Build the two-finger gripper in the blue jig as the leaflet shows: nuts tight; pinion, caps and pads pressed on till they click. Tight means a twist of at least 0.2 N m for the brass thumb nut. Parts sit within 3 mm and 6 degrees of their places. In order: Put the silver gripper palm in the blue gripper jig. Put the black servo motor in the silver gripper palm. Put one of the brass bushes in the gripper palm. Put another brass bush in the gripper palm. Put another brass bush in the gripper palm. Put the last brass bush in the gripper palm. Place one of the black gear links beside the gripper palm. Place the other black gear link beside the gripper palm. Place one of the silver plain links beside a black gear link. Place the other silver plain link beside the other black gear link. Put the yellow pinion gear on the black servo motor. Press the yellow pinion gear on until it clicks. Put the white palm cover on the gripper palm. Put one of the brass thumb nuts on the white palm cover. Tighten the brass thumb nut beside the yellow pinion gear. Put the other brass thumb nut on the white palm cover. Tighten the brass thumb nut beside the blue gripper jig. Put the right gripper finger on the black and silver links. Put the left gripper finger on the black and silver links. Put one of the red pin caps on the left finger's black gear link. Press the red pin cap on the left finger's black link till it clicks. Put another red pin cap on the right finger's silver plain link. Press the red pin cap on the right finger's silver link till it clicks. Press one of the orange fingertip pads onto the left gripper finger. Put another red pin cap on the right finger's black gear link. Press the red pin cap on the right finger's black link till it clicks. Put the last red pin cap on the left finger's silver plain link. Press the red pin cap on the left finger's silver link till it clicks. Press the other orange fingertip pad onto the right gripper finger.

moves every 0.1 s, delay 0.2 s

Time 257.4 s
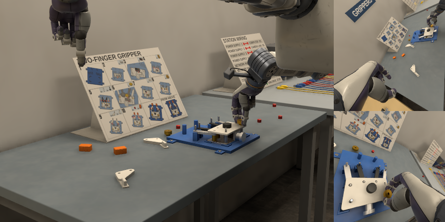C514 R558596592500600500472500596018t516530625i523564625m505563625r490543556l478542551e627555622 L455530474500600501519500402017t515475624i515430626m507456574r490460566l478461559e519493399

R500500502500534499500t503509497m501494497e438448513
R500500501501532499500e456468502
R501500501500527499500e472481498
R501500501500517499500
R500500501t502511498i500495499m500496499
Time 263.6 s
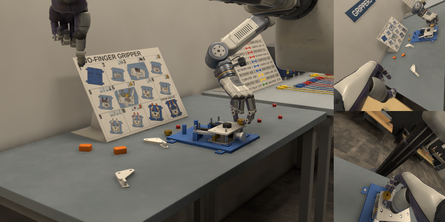C514 R558595592500600499567500426030t515524625i524569625m506569625r490540566l479539559e600505638 L455531474500600500519500402017t515475624i515430626m507456574r490460566l478461559e519493399

R499500500501440500500
R500500500501441500500e469488481
R501501500501444500500e479497486 Le500502500
R500502501501450500500e491509493
R500503501501460500500e498512498
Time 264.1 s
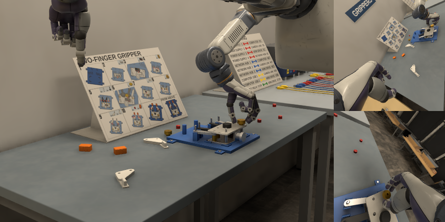C514 R558595592500600499599500515030t515524625i524569625m506569625r490540566l479539559e582502629 L455531474501600500519500402017t515475624i515430626m507456574r490460566l478461559e519492399

R500502501501473500500
R500502500500485500500
hold
hold
hold
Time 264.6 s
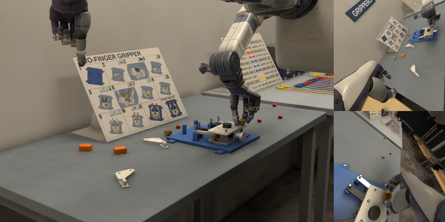C514 R558596592501600500573500568030t515524625i524569625m506569625r490540566l479539559e579504627 L455530474500600500519500402017t515475624i515430626m507456574r490460566l478461559e519493399

Rt500504499i500499500m500498500
Rt500506499i500496500m500496500
R500501500t500505500m500496500
Rt500501500i500496500m500496500
Rt500498500i500496500m500496500
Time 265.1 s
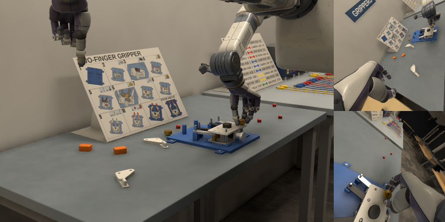C514 R558596592500600500573500569025t515527624i524567625m506567625r490540566l479539559e579504627 L455530474500600501519500402017t515475624i515430626m507456574r490460566l478461559e519493399

Ri499496500m500496500
Rt501502500i499500500m499500500
R500500500500502500500t501507499i499499499m500499499r500500499l500500499
R499500500500509500500t501511498i499497499m500497499r500500497l501500497
R500500500500519500500t501511497i499495498m500495498
